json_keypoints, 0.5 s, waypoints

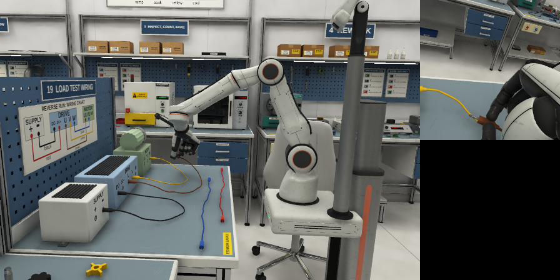R 599 -228 80, 27 -14 -95, -41 -91 2, 0, tips 25 53 154, 26 77 156, 9 64 89, -15 61 79, -31 59 72. Base. Camera 357 1267 467, 6 -98 -19, -100 -6 2
{"arm": {"points": [566.1, -210.9, 194.0, 603.0, -219.2, 79.7, 594.8, -237.4, 80.1], "thumb": [25.1, 53.0, 154.2], "index": [26.2, 77.3, 156.5], "middle": [9.1, 64.0, 88.7], "ring": [-14.7, 61.0, 79.3], "little": [-31.2, 59.3, 72.2]}, "base": [0.0, 0.0, 0.000]}

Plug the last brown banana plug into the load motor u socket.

{"arm": {"points": [617.3, -209.0, 188.9, 652.9, -201.4, 74.2, 652.4, -221.4, 74.4], "thumb": [28.2, 75.9, 141.2], "index": [30.9, 55.6, 143.1], "middle": [9.1, 63.4, 89.0], "ring": [-14.7, 61.2, 78.9], "little": [-30.2, 59.0, 72.6]}, "base": [-0.1, 0.0, 0.000]}
